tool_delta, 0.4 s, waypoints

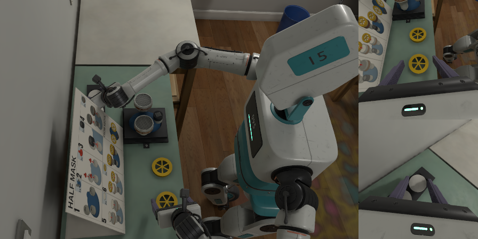R -213 1097 855, -44 70 56, 72 -10 69, 63. L 104 1080 404, -15 78 61, 97 0 24, 98. Camera 1975, 11 82 57, 99 -13 0

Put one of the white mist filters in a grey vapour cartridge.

R506502493500500500497 L500500500
